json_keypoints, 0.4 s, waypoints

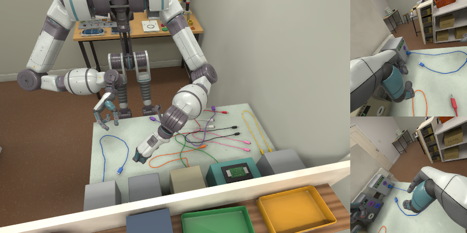R 506 -123 129, 82 32 -47, 26 -95 -19, 15, tips 21 33 153, 23 83 155, 9 54 92. L 706 34 122, -15 -7 -99, -55 84 3, 14, tips 24 -34 133, 26 -83 135, 9 -55 92. Base. Camera 1180 28 943, -63 17 -76, 21 98 4
{"right": {"points": [406.7, -161.7, 185.4, 500.9, -106.5, 132.6, 510.1, -139.8, 126.0], "thumb": [21.3, 32.8, 153.0], "index": [22.8, 82.9, 154.7], "middle": [8.8, 53.9, 92.5]}, "left": {"points": [723.6, 41.6, 240.4, 696.5, 48.0, 122.4, 715.2, 19.3, 121.5], "thumb": [24.1, -34.0, 133.3], "index": [25.7, -82.6, 135.2], "middle": [8.8, -54.8, 92.4]}, "base": [0.0, 0.0, 0.000]}

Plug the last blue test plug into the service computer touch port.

{"right": {"points": [406.6, -161.7, 185.4, 500.7, -106.3, 132.6, 510.1, -139.9, 125.9], "thumb": [21.4, 33.2, 153.4], "index": [22.6, 83.3, 154.8]}, "left": {"points": [724.7, -23.2, 219.4, 709.3, -6.1, 100.4, 714.0, -40.2, 99.8], "thumb": [24.1, -33.8, 133.3], "index": [25.3, -82.8, 135.1], "middle": [8.8, -54.1, 91.6]}, "base": [-0.1, 0.0, 0.000]}
